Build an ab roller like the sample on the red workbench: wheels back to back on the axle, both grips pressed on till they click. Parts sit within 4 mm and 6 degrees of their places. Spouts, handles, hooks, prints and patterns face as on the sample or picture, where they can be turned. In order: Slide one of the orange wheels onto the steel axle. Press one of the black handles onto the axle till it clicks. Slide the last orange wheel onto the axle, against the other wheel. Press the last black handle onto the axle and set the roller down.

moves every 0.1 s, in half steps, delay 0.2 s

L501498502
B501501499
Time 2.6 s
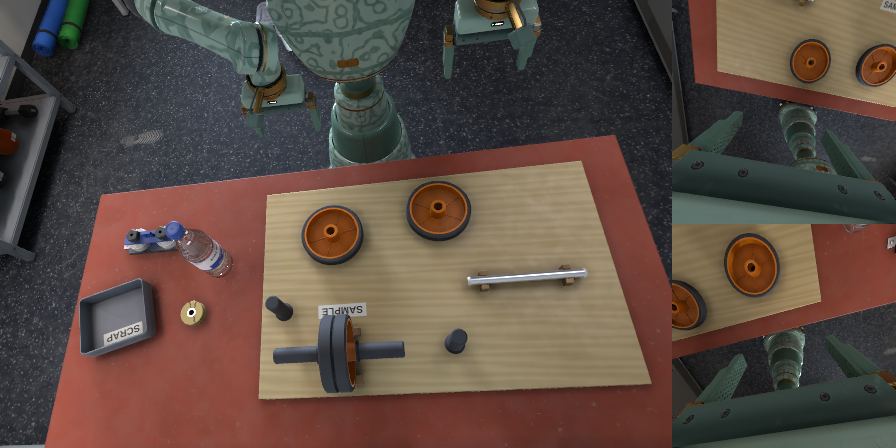C564 R444675384500600501400500500110e389620429 L538650386500600501400500500110e575617444

B504504497
R501498502 L500500500 B508507494
B512510491
R501500498 B516513488
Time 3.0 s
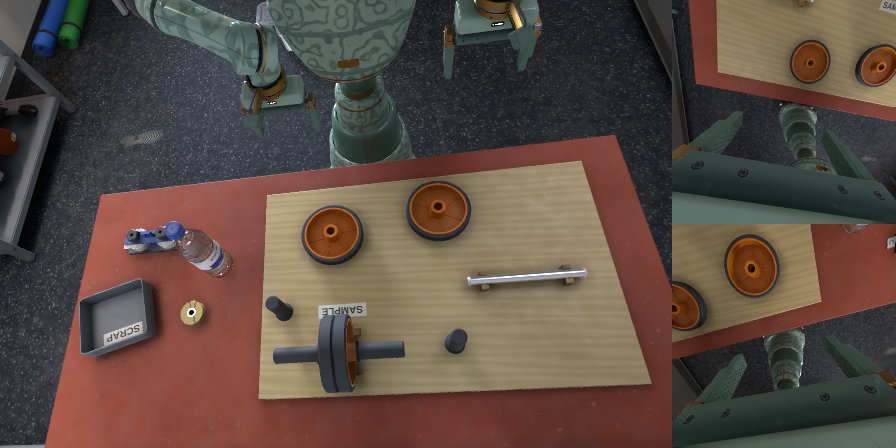C564 R444675384500600501400500501110e389620429 L538650385500600500400500500110e575617443

B519516485
B521518483
B523520482
B524521481
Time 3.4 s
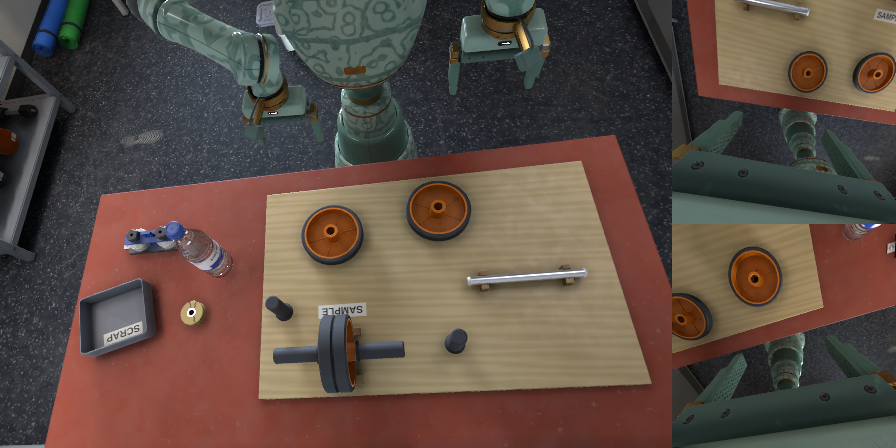C564 R446675377500600501400500505110e392620425 L540650374500600501400500504110e578617433

B524521481
B524520481
B524520482
B522518483
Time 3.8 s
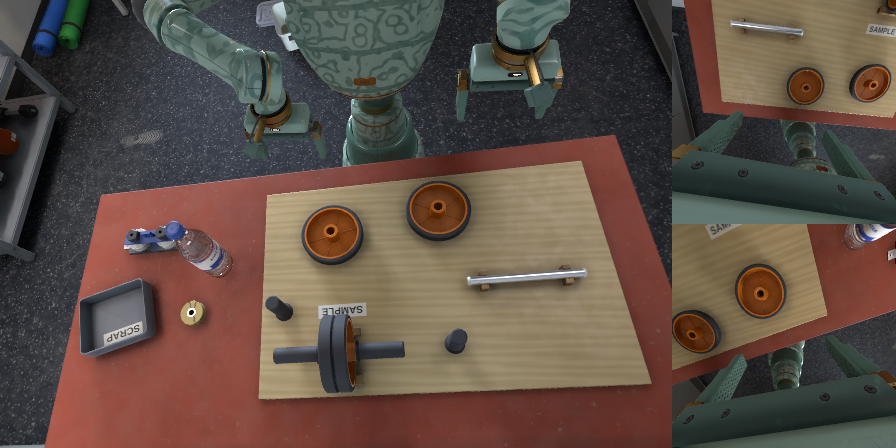C564 R447675368500600501401500511110e396620419 L541650360500600501401500510110e583617417

B519516485
B516514487
B513512490
B510509493
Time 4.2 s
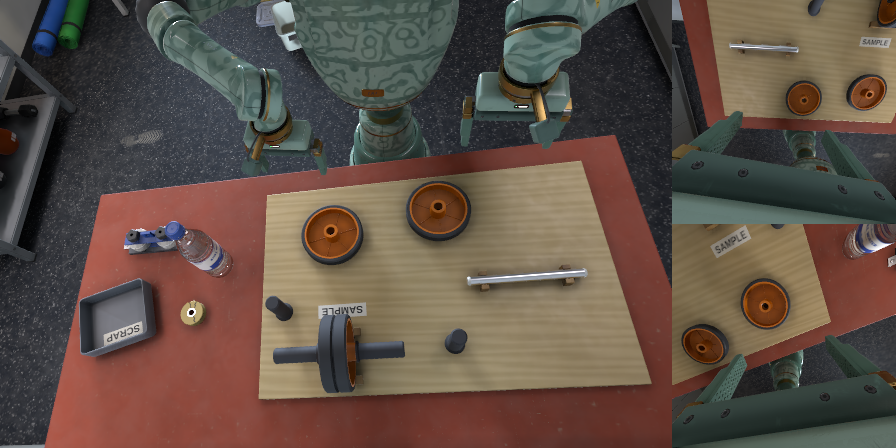C564 R448675360500600501401500515110e400620414 L541650347500600501401500515110e586617401

B506505496
hold
hold
hold
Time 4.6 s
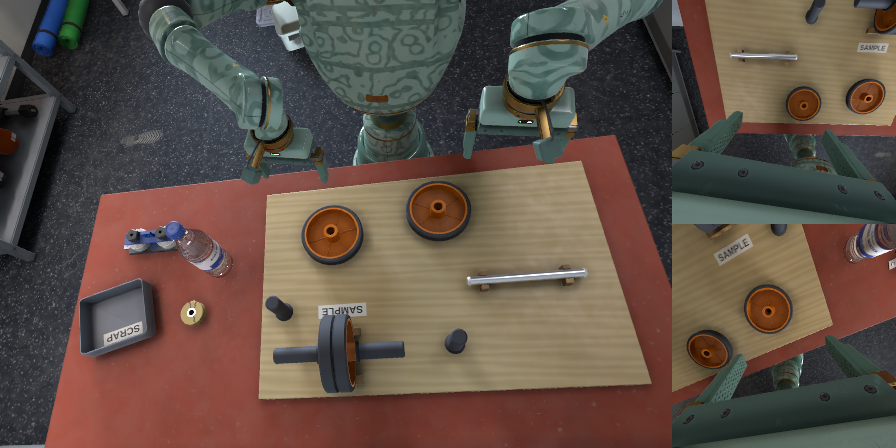C564 R449675356500600501402500517110e401620411 L542650342500600501401500517110e587617394

hold
hold
hold
hold
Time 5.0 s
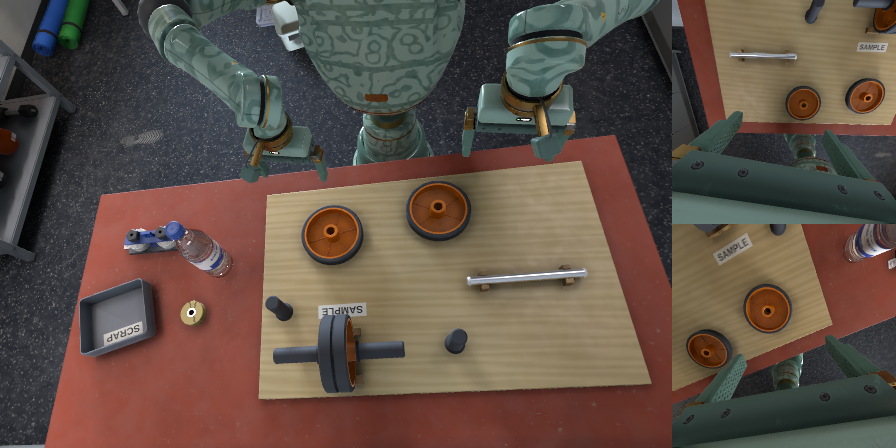C564 R448675357500600501402500517110e401620411 L541650342500600501401500517110e587617394

hold
R501502502498500501460 L504504499498504501460
R504506499498502501460 L510512491499510502460
R506510498496504501460 L518524484497518503460
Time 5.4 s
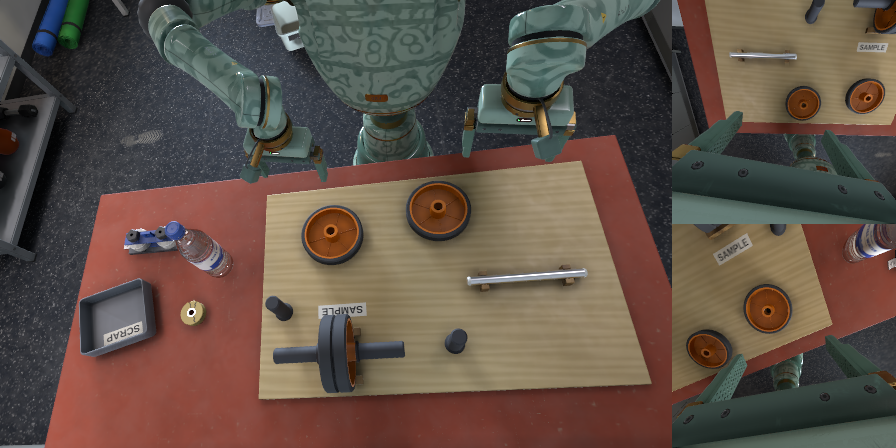C564 R448675357500600501402500517110e401620411 L541650342500600500402500517110e587617394

R508512500494504502486 L527534477495524506477
R510516499492506502500 L531540472494530508500
R510518497492506500500 L534544469492534509500
R510520499492506500500 L534548469492536507500
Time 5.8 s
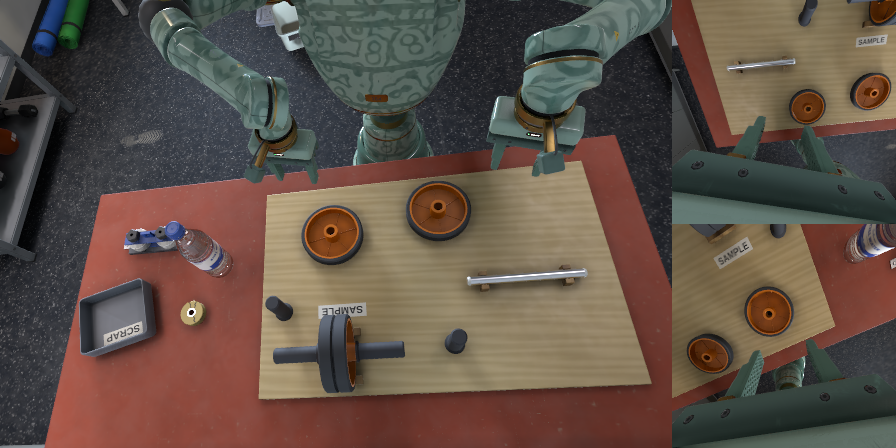C564 R450677356499600497402499520060e401621410 L546656338497600498405497532051e591622393

R510520497490506503500 L534548469492536507500
R510520497490506503500 L534546469492536509500
R510522499492508502500 L536546468492536509500
R512522498492506502500 L535548471490536509500
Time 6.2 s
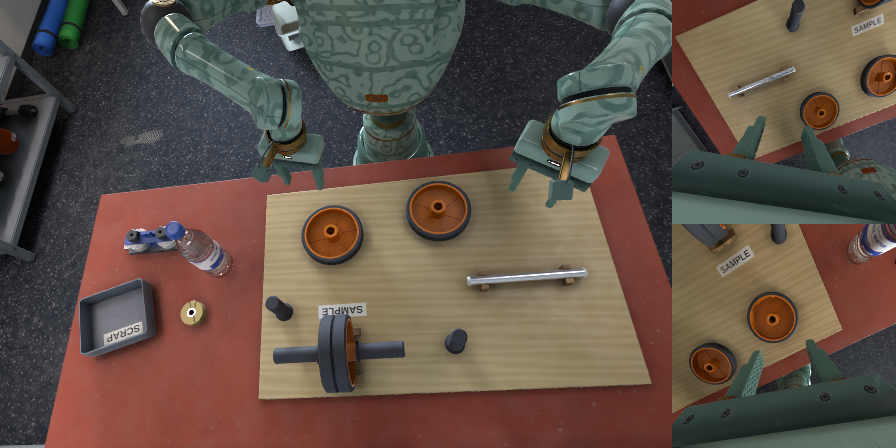C564 R452682355497600491403499525060e401623410 L553666331489599495418494556051e596634392

R510522497492506502500 L532548474490534509500
R510526497492506502500 L531548478492534507500
R510528497490506503500 L532548482494534506500
R510528499492506502500 L531548484494532506500
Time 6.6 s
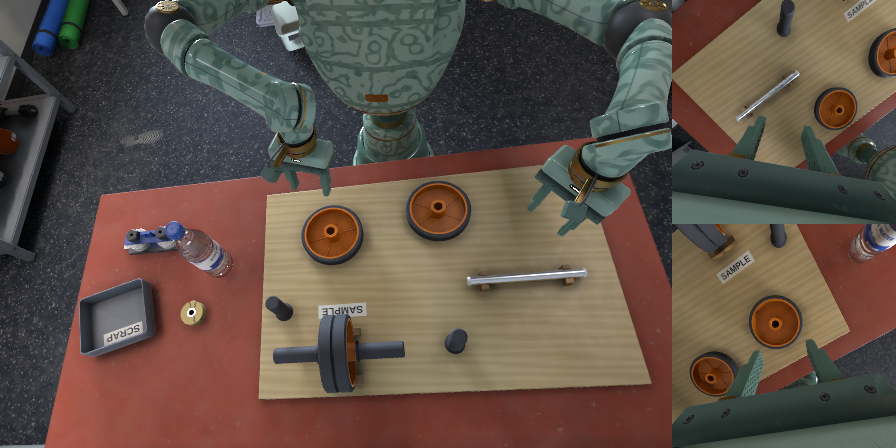C564 R454687355494599485405499530060e402625408 L561677324480598493436493577051e599644392

R510528499492506500500 L531550486492532507500
R510530497492506500500 L531550486492532507500
R510530497492506502500 L531548486492532507500
R510528499492506502500 L529548487492532507500
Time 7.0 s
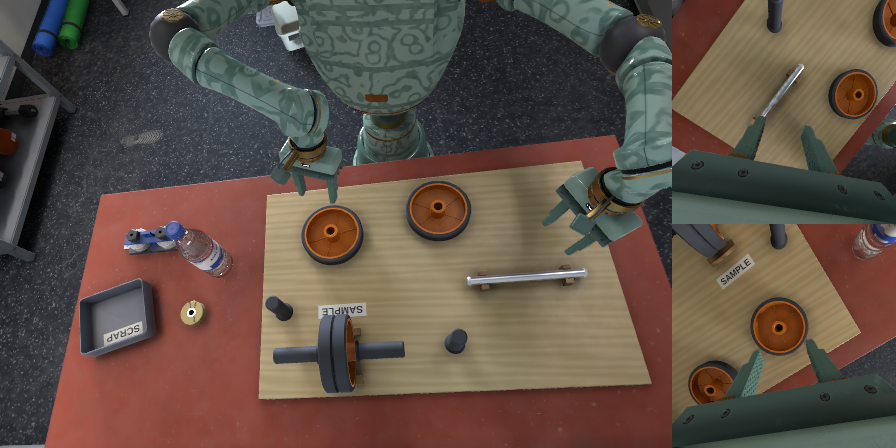C564 R456694354492597479406499534060e403628407 L568688321473596494458494590051e600652392

R510528499492506502500 L531550486492532507500
R510530497492504502500 L529550487494530506500
R508534498494504502500 L526552488494528506500
R506536498494504502500 L520550492495524504500
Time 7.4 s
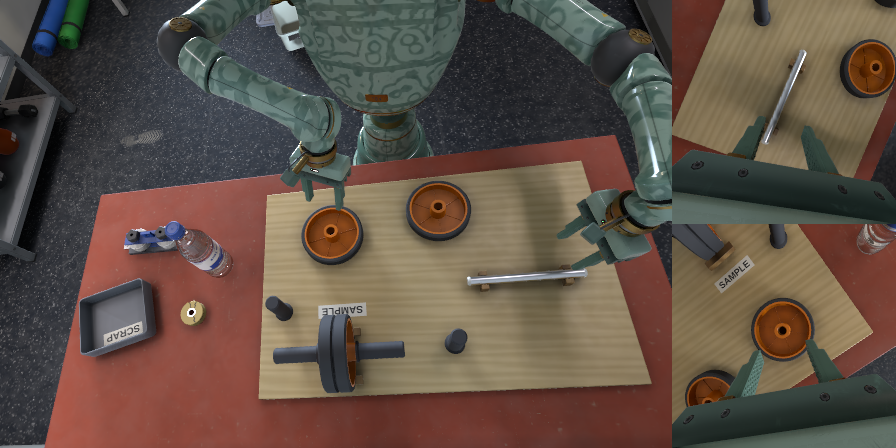C564 R458700353489596474408499539060e405631405 L575699317467594496481497598051e598658391

R504534499 L515544495497516503500
R502528501498502501500 L510532497496508501500
R501520502 L504520499
L500510500
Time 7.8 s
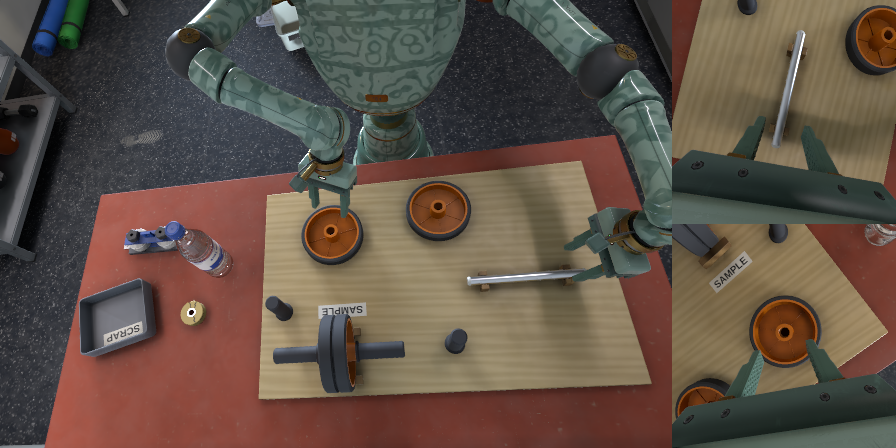C564 R459708353487595471409499541060e407635403 L579710315462593499496499600051e593662388

L500502500500500500500
hold
hold
hold
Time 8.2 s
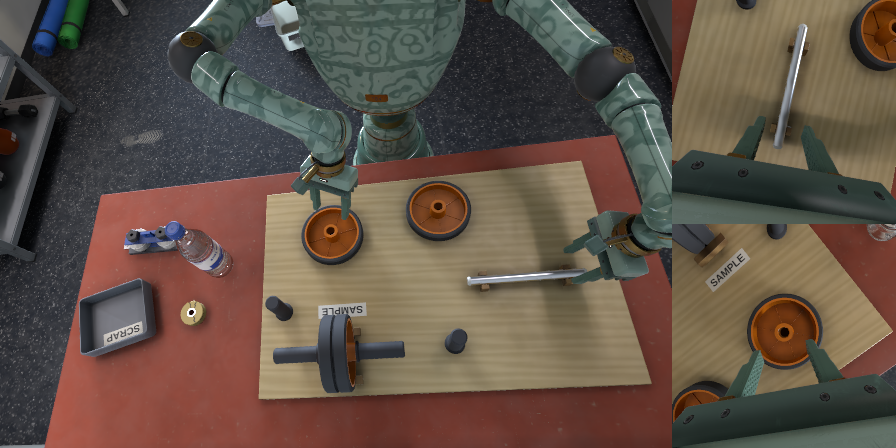C564 R460710353487595471409499541060e407637402 L579712315463593499497500600051e592663388

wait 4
L499498502
R501500502
hold
hold
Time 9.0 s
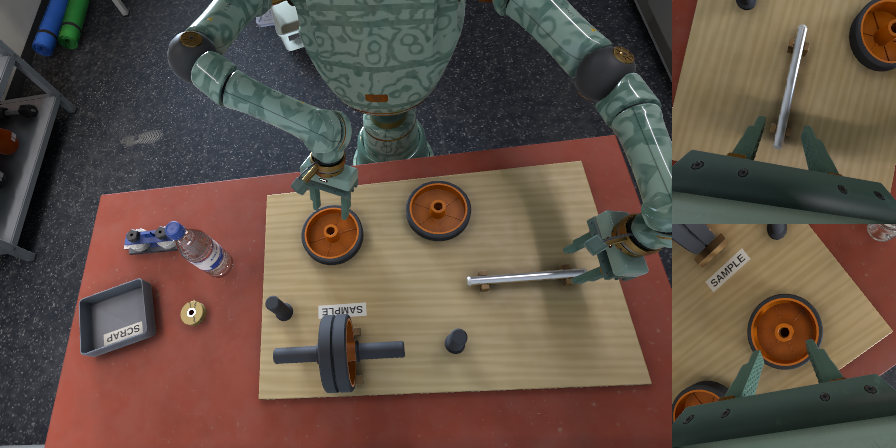C564 R460710353487595471409500541060e407637402 L579712315463593499497500600051e593663388

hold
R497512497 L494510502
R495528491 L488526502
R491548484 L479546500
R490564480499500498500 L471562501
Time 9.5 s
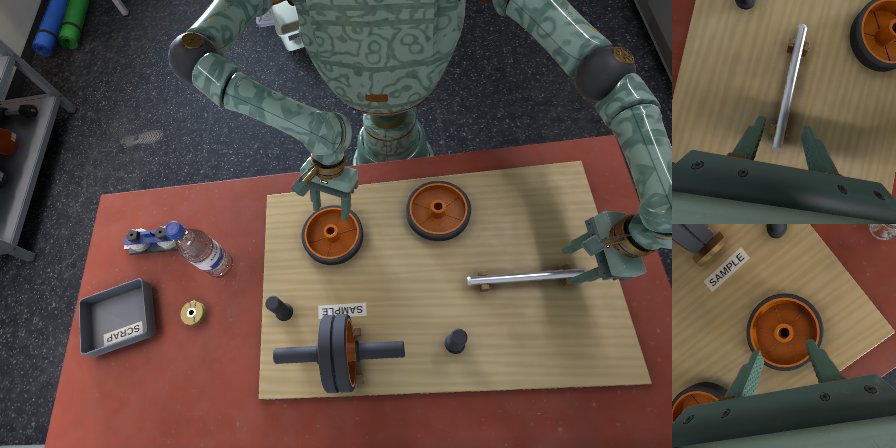C564 R459712352487595471409500541060e407637402 L578714316463593499497500600051e593663388

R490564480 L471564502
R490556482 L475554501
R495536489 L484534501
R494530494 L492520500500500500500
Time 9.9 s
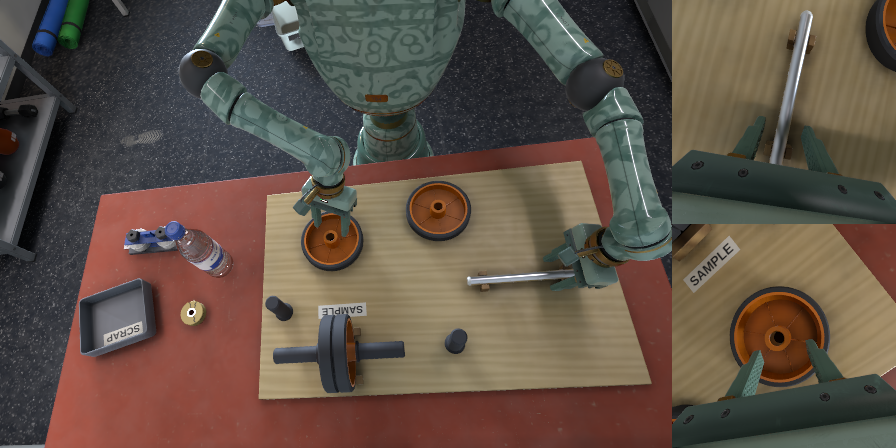C564 R457725348487595471409500541060e408646401 L572727316463593499497500600051e591670389

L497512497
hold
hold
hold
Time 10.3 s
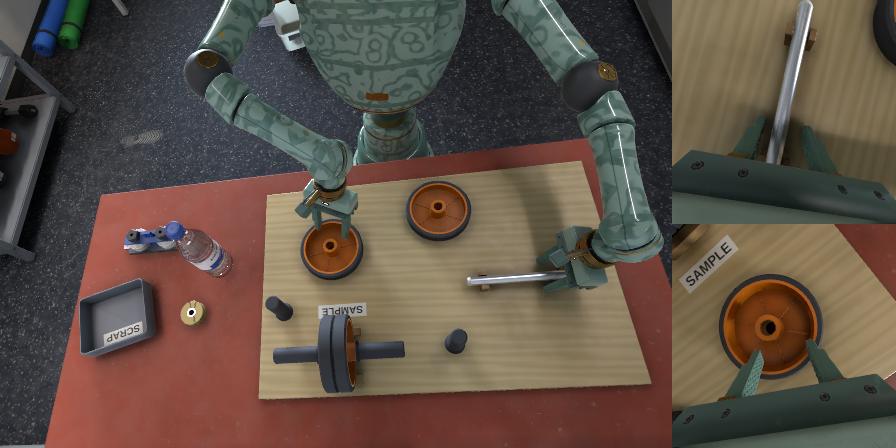C564 R457726347485595472409498541060e410647400 L571731317463593499497500600051e589672389

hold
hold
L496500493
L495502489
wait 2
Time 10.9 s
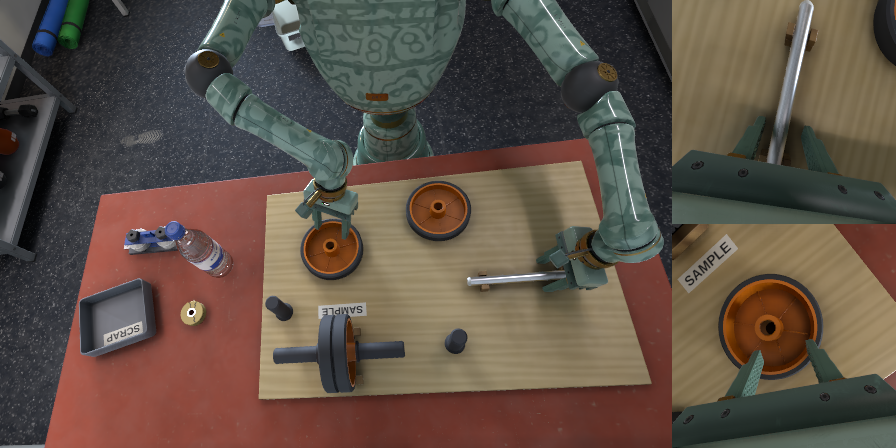C564 R457726347485595472409498541060e410647400 L571730316463593499497500600051e589672388

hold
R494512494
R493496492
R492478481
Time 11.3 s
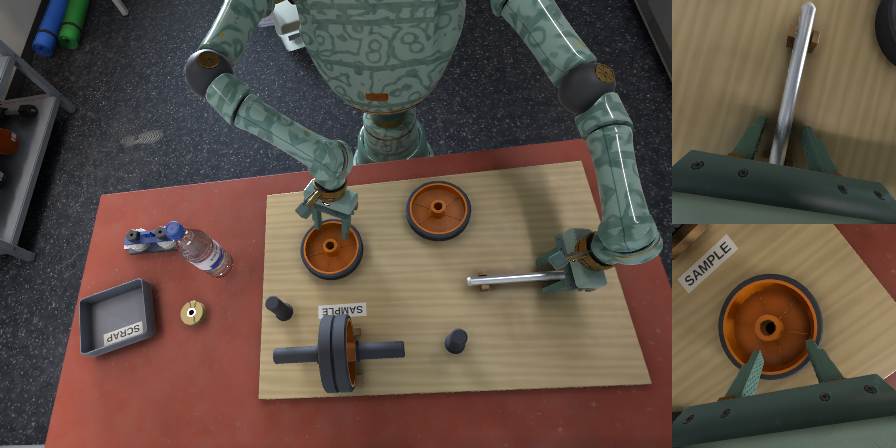C564 R457726347485595472409498541059e410647400 L570731316463593499497500600051e588672388

R497466476496500495500
R498486467496500495500
R500516458
R500542465
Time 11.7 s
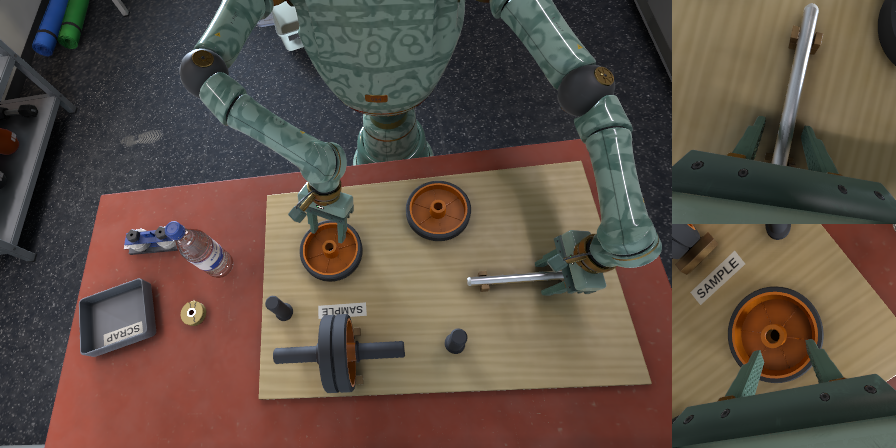C564 R456721343488595471409501541060e409645401 L570731315463593499497500600051e588672388

R500552481
R500544494498500499500
R500524500
R498520501 L500500500
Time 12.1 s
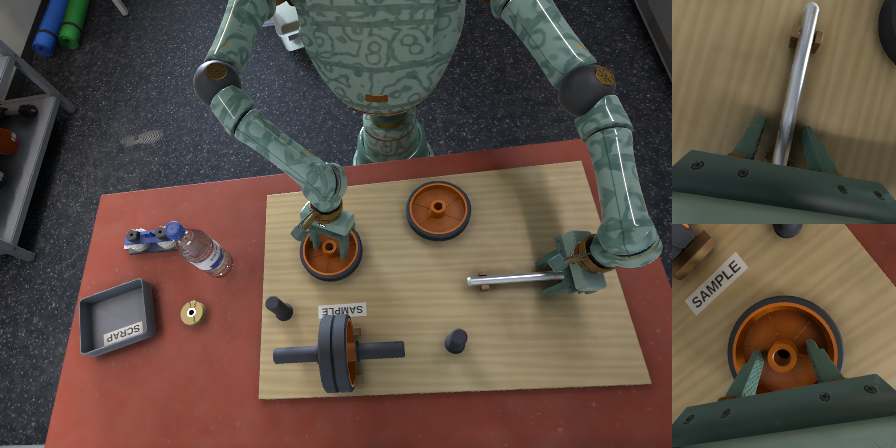C564 R456730337488595471409502541060e413652399 L570731315463593499497500600051e588672388

hold
hold
hold
R500512500
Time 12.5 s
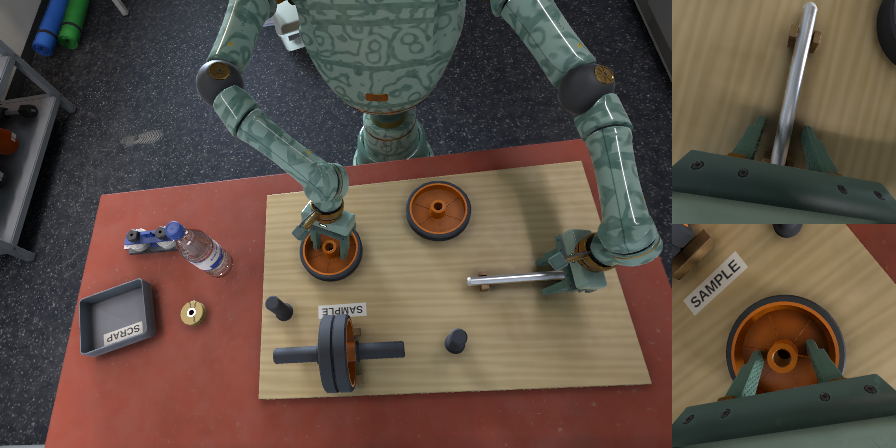C564 R456730337487594470409501541060e414653399 L570731315463593499497500600051e588672388

R500506500501500498500
R500498500502500499500
R500492500
R500490500
hold
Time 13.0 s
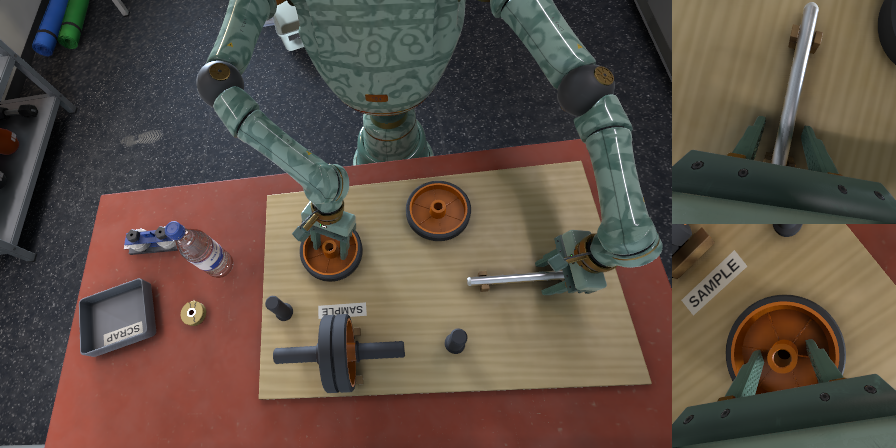C564 R456730336487595471409500541060e415652399 L570731315463593499497500600051e588672387

hold
hold
R500500500500500500460 L501500502500500500460
R500500500500500500460 L501500502500500500460
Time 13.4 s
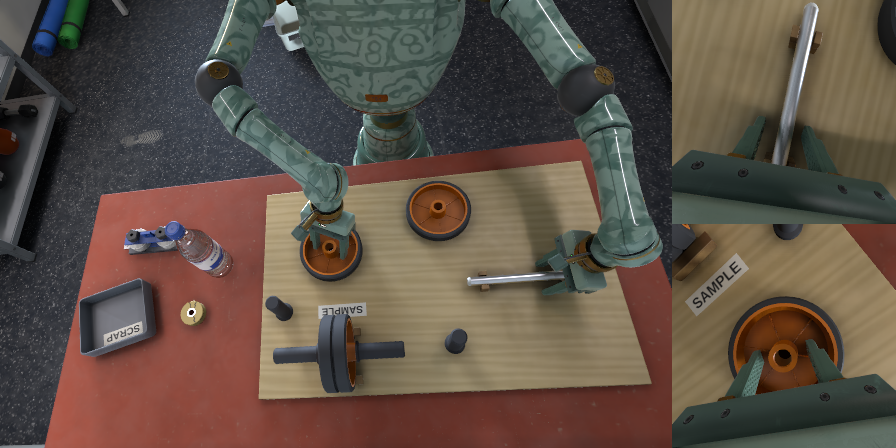C564 R456729336487595471409501541060e414652399 L570731315463593499497500600051e588672387

R501500502500500500460 L501498502500500500460
R501500502500500500490 L499498498500500500482
R500498500500500500490
R500490500500500500490 L499490498
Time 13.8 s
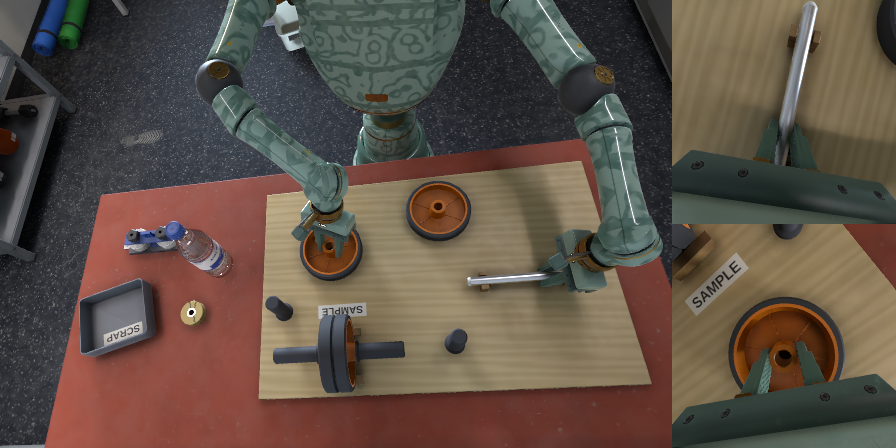C564 R456729336487595471409501541034e414652399 L570731315463593499497500600017e588672388

R500478500 L498478499
R500462500499500498500e489484504 L494460502
R502448499500500494500 L490448507
R503440497502502485500 L478440517
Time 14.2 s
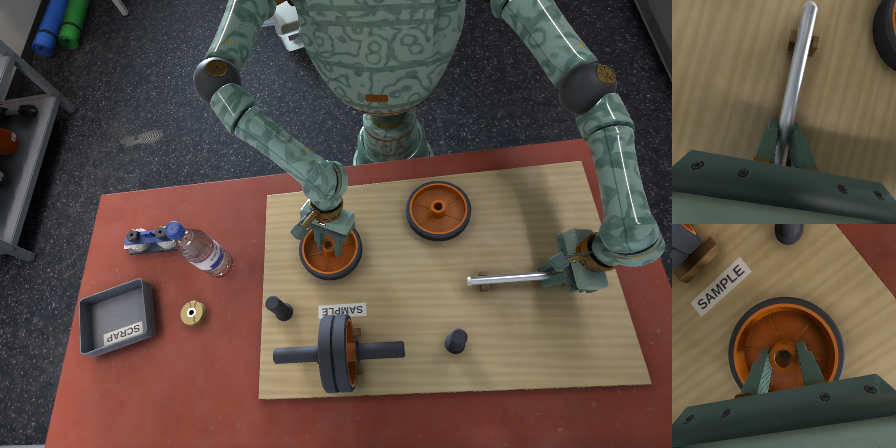C564 R456726336488595471409501541034e414650399 L570728315463593499497500600017e588671387

R505442494504504474500 L464442526501502502500
R505446490503506463500 L450450534503502503500e530484516
R507450488504506459500 L439456540504502505500e527482515
R509450487505506455500 L436456543504504505500e521488513
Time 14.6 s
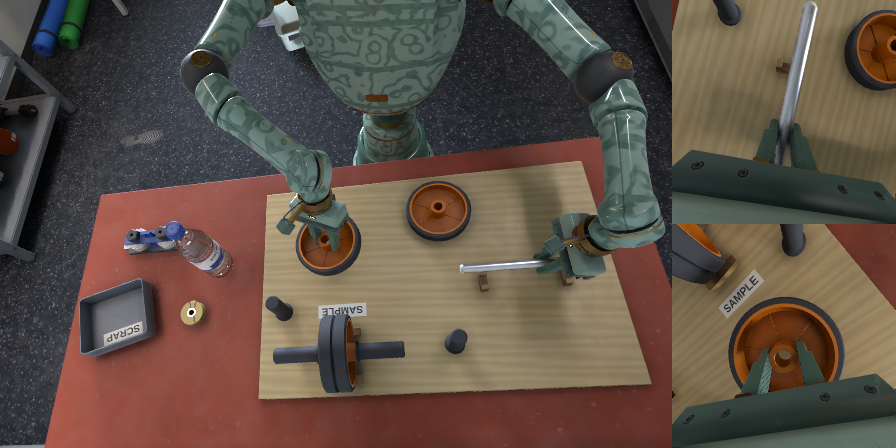C564 R457714335501596472411514543034e409646401 L564716319463593499498500600017e594668390

R509452489505506455500 L436456543
R509452487505506455500 L436458543503502503500
R507450488504506453500 L436456543504504505500
R505450488504506453500 L435456541
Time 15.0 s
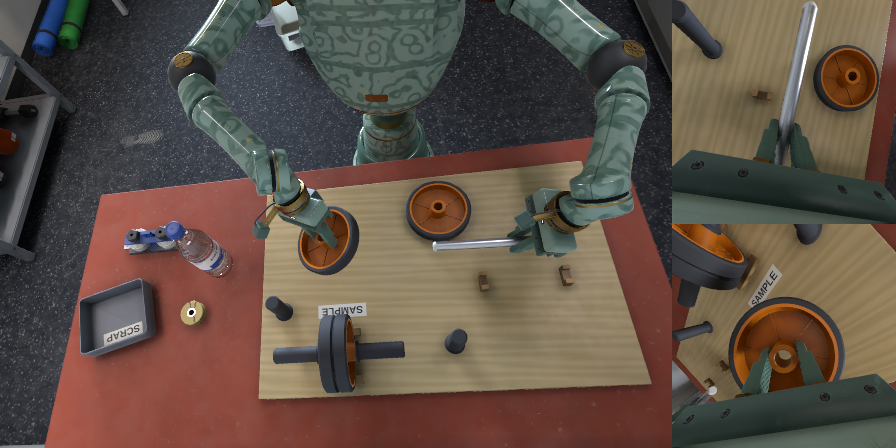C564 R459703332532591475422540548034e400649404 L551706328461592501499498600017e599665393

R503452491504508453500 L435458541503502503500
R503454491504508451500 L439460540503502503500
R499456490506506450500 L441460539503504503500
R497456490505506448500 L440460537503504503500
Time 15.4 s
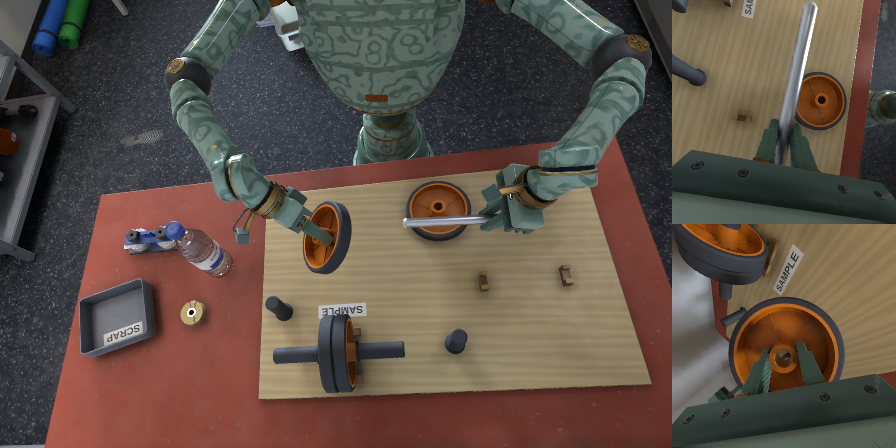C564 R460692329561575475444563553034e395655407 L537697337459591504501496600017e600662393

R495456491505508448500 L440460537503502503500
R498456492504508451500 L442462536503502503500
R501458496505506455500 L448466535503502503500
R511470501504504465500 L460472527501502504500
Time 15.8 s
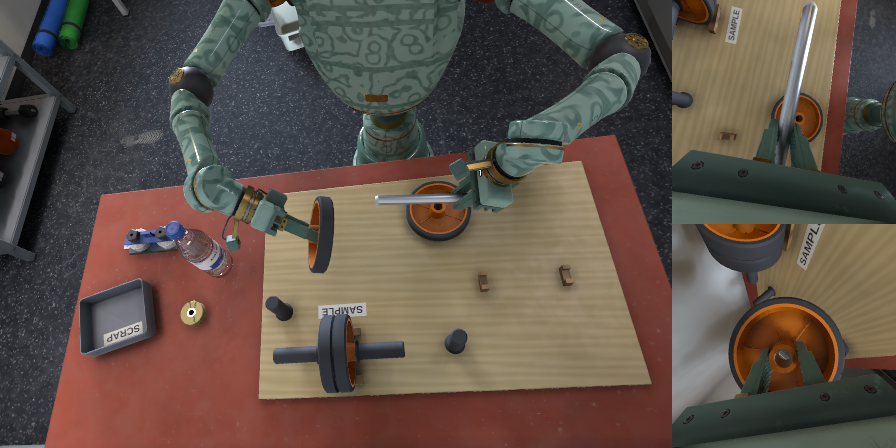C564 R460683327584548473474577558034e392664410 L524689345457590506503495600017e598659391

R521480506503504476500 L474480518
R522488510500502487500 L488490510
R517494509 L495496506
R510498505499500498500
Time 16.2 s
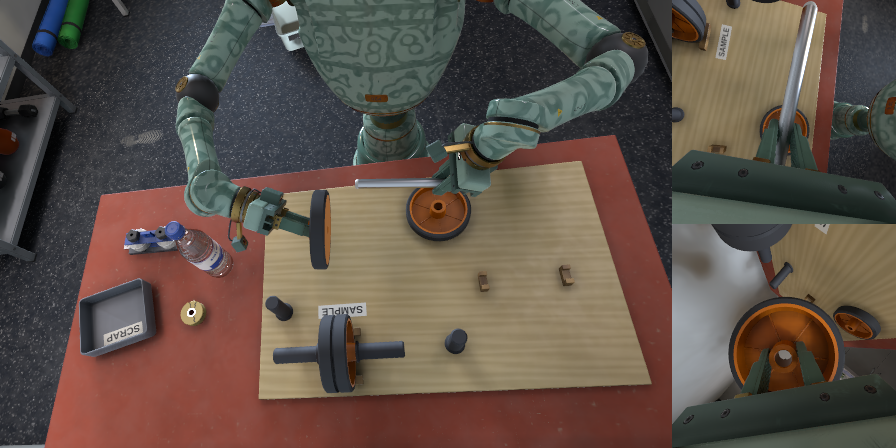C564 R462677327591528471495579561034e391671411 L516684350456590507504494600017e595657389

hold
R501500502
hold
hold
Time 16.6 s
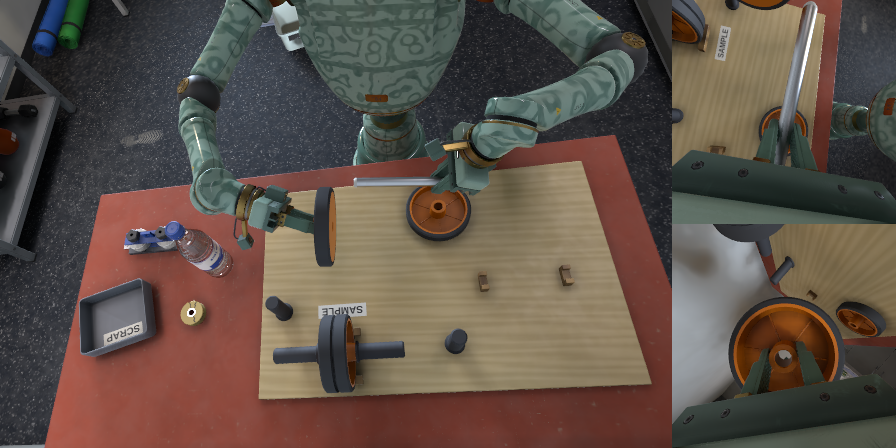C564 R464677328592527471496580560034e391672412 L516684350456589507504494600017e595656389

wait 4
L502498506
L502496508
hold
hold
hold
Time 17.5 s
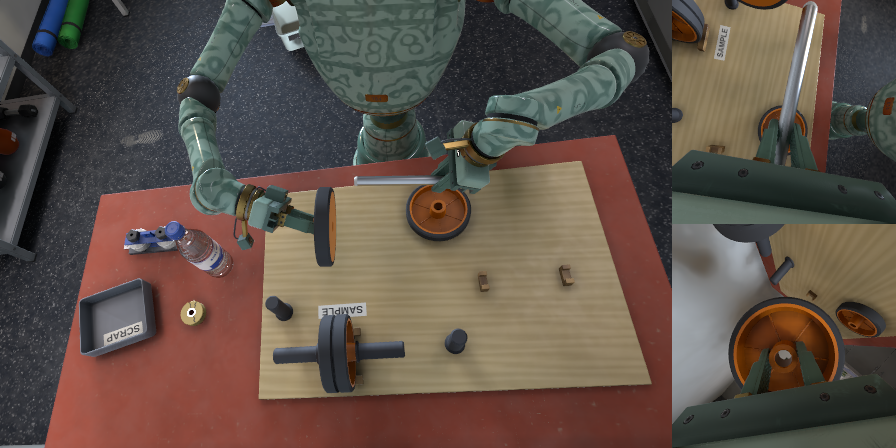C564 R464677328592527471496580560034e391672412 L516683351456589507504494600017e595656389

R502498514
R507498529 L501500502
R511498551
R515496569
R516496579499500498500
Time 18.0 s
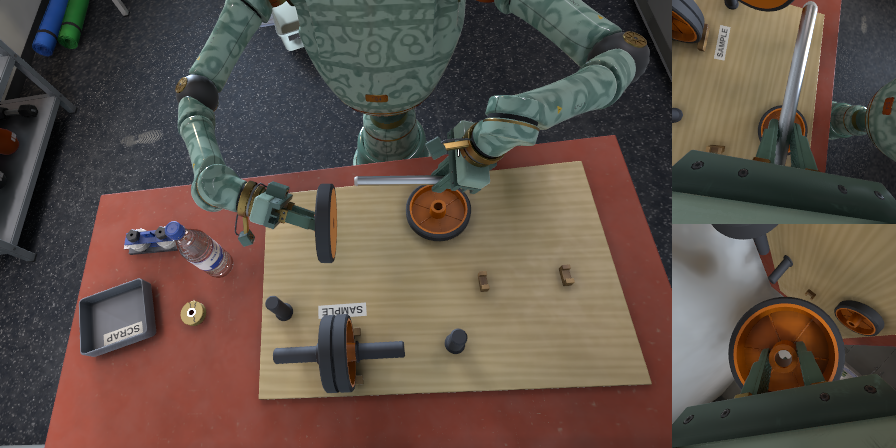C564 R465677331592527471496580560034e389673414 L516683351456589507504494600017e595656389

R519496576
R522498558
R524500539
R529500518
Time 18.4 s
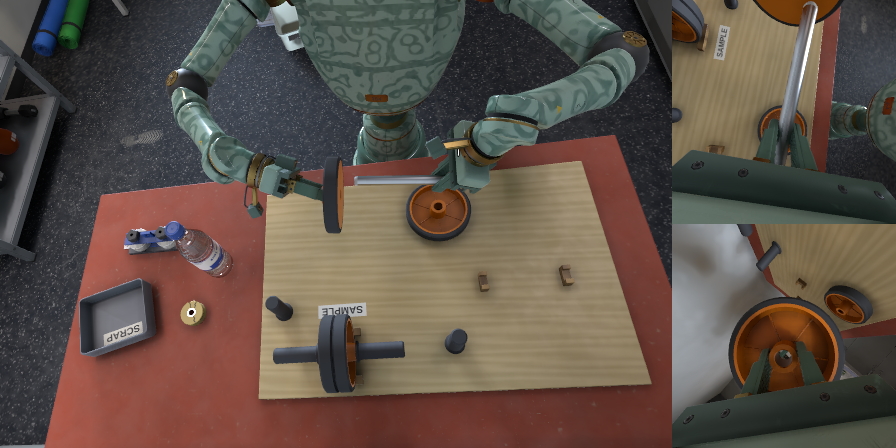C564 R469676346592526470497580560034e380676422 L516683351456589507504494600017e595656389

R533500505
R542502500
R550502499
R561502500
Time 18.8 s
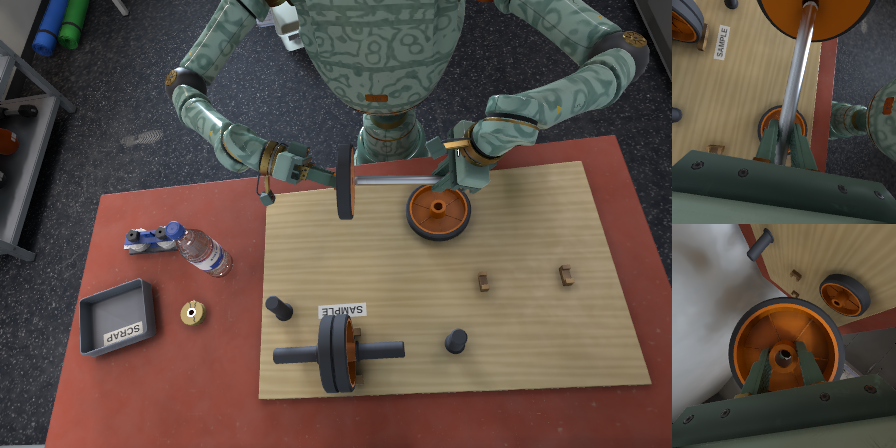C564 R475677351592526471496580560034e380676422 L516683351456589507504494600017e595656389

R565504501
R565504499
R558504499
R542502500
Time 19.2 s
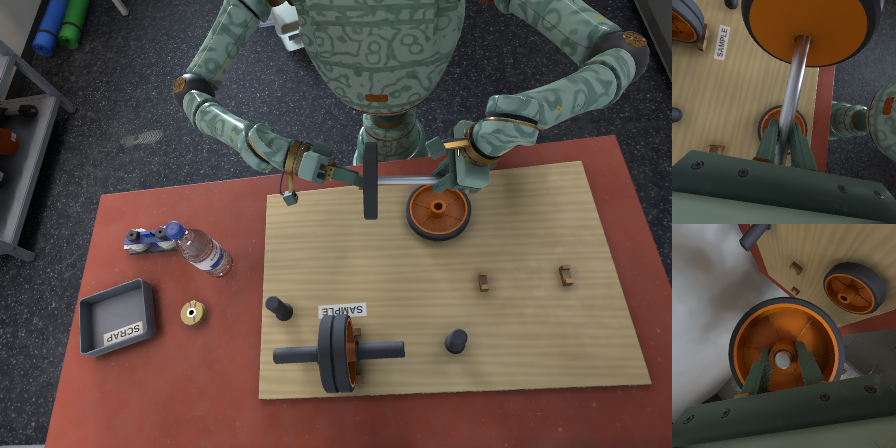C564 R487678351592526471496580560034e387676417 L517683351456589507504494600017e595656389

R525500501
R511498501
hold
R501498502
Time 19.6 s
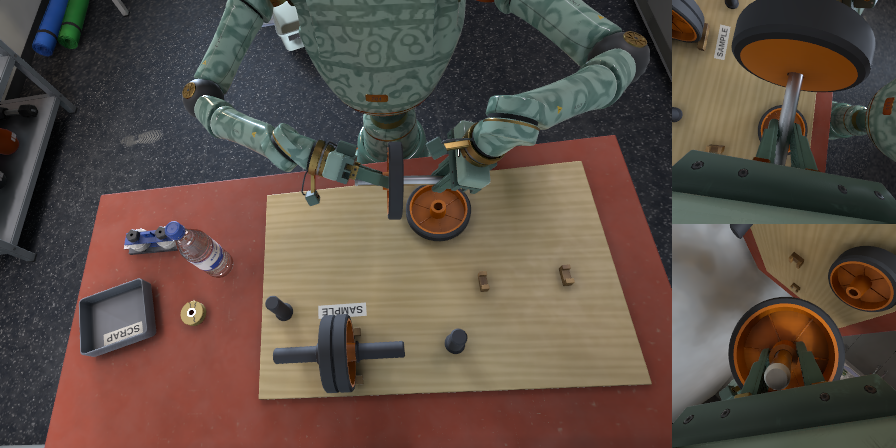C564 R497679350592526471496580560034e392676412 L517684351456589507504494600017e595656389

hold
R501500502500500500528
hold
hold
hold
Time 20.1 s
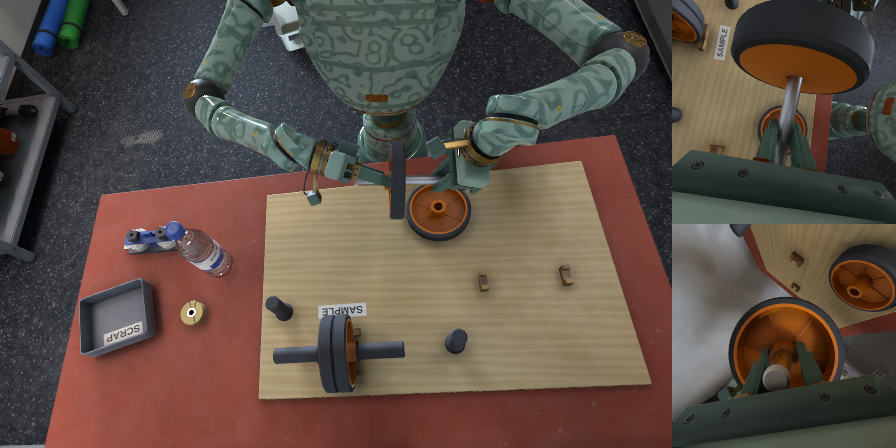C564 R498679350592527471496580560036e393676412 L517683351456589507504494600017e595656389

R498498501
R488498502
R473498502
R451496503
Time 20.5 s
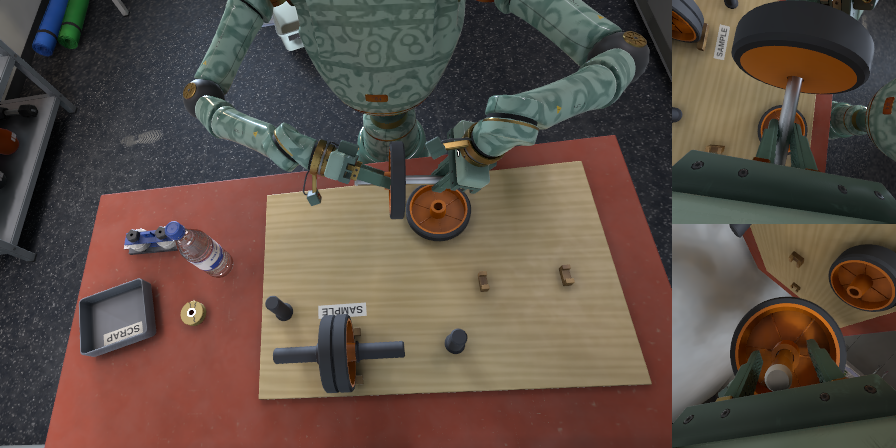C564 R497678350592526471496580560062e393676412 L517684351456590507504494600017e595656389

R430494503
R418498498498500507500 L499498502
R418504492494498514500 L497500503
R429510480491496526500 L495500506
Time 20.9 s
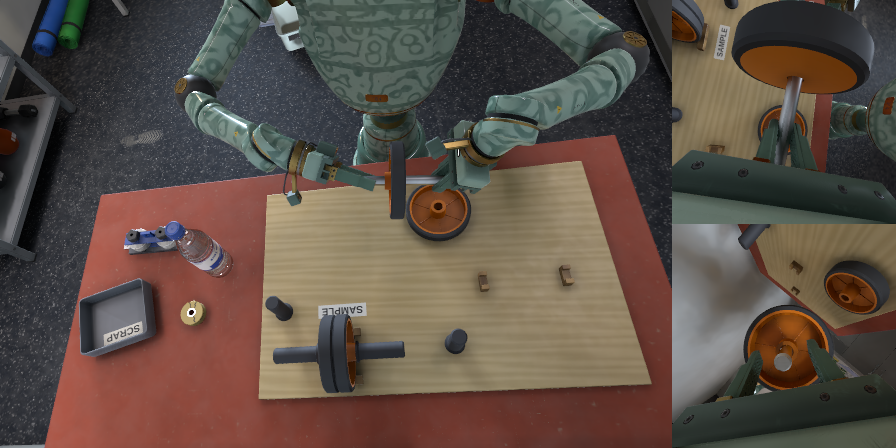C564 R485678351592527471496580560062e387676417 L516684351456589507504494600017e595656389

R441518472490496535500 L494502506
R448522466486496544500 L492504507
R453524462485494548500 L490504509501498502500
R452524460485494548500 L490502509
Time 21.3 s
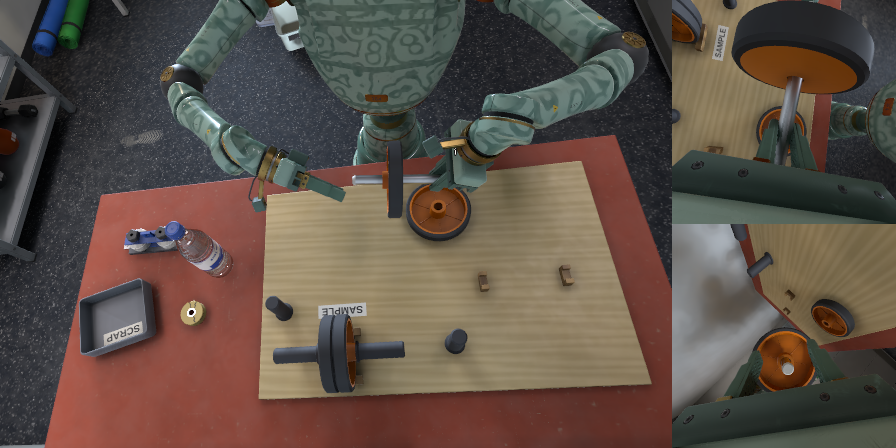C564 R470681346585544470477581554062e381670419 L515684352456590507504494600017e595657389

R452526460484494549500 L490502509
R452526460484494549500 L490504509
R450524459484496549500 L490504507500498500500
R452526458484496549500 L492502507
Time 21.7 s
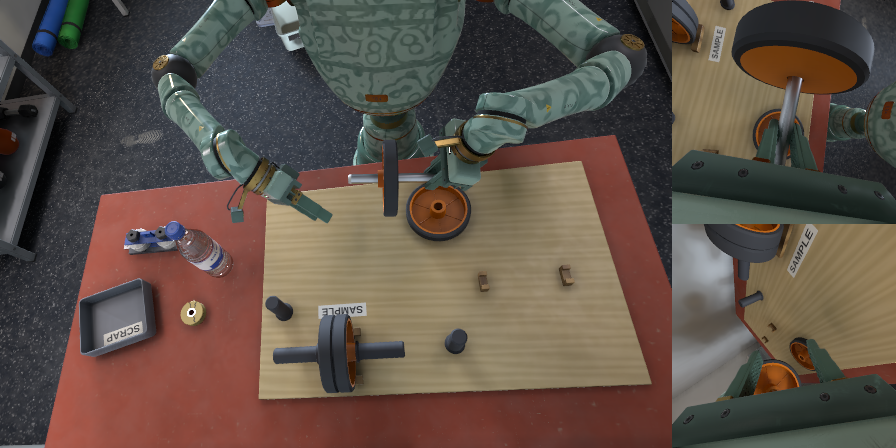C564 R459687337566568468446573543062e383659415 L513685354456589507503494600017e595657389

R452528458484494549500 L492502509
R453528456484494549500 L494502508
R453530456484496549500 L494502506
R454530458484496549500 L494502506500498500500
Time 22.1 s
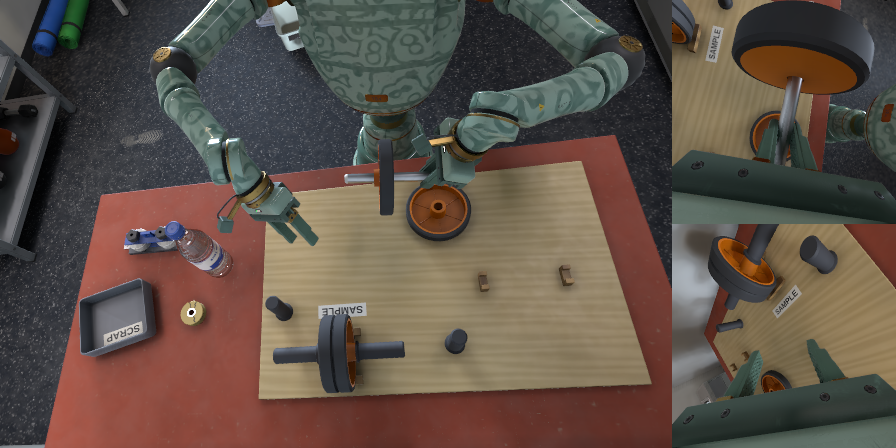C564 R448693328539583461421552532062e388651411 L511686355456589507502494600017e594658388

R456530457484494549500 L494502506
R457530457483494547500 L494500506
R461532460484496545500 L494500506
R467536468488496535500 L495500506
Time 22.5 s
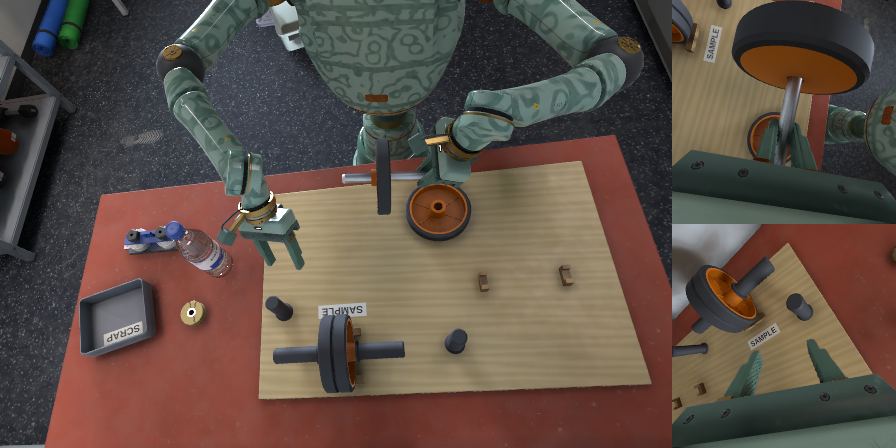C564 R438700318510587452406524524062e395646407 L510687356456590506501494600017e594658388

R477536478491496526500 L497500503
R488530487495498516500
R496522495
R500512500 L501498502
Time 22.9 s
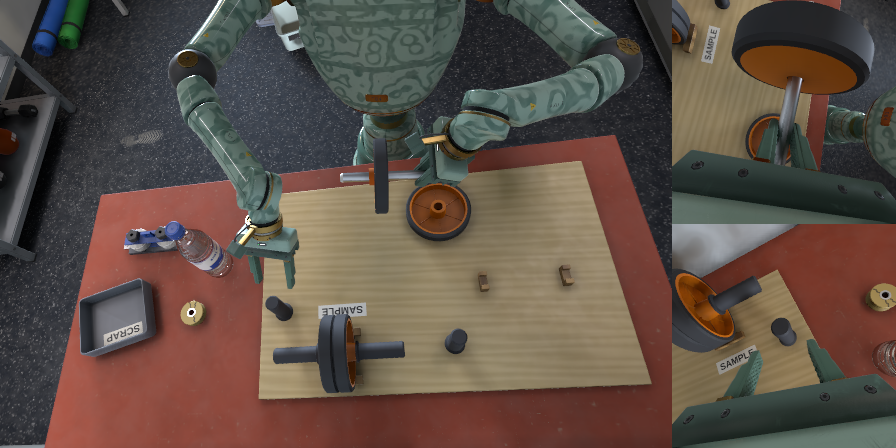C564 R431707311490583445402501520062e401648403 L509687357456590506502494600017e593658388

R501504502
hold
hold
hold
hold
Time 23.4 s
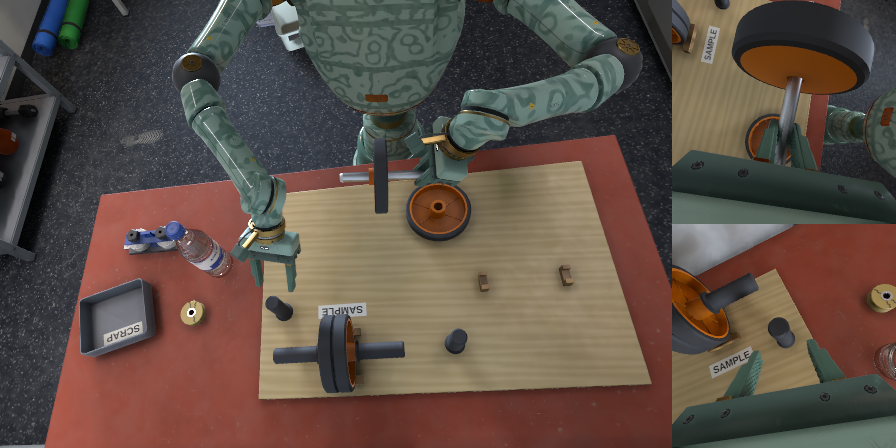C564 R431710311489583445402501520062e403649403 L509687357456590506502494600017e593658388

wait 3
R501498502
hold
hold
R498508494
R497520484498500501500
R496538472
R493552462499500502500
R493554462
